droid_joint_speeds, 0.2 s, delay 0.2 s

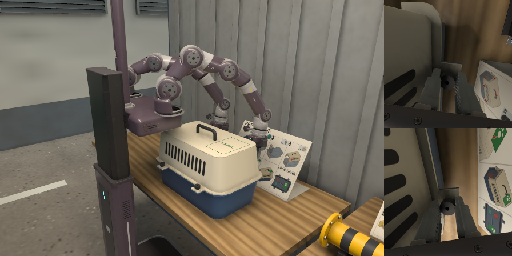R joints 29 39 60 48 -8 44 64, 393 -399 169, -20 0 -98, 98 6 -20, 25. L joints -41 65 19 60 11 47 -63, 387 -137 166, -22 1 -98, 97 -11 -22, 26. Torso joints 885. Base. Camera -601 -1227 780, 57 75 -33, 80 -61 0

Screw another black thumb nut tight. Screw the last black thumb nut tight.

[0.01, 0.00, 0.02, -0.04, 0.02, 0.03, 1.87, 0.84, -0.01, 0.00, 0.04, -0.07, -0.03, 0.04, -1.89, 0.83, 0.000, 0.000, 0.000, 0.00]
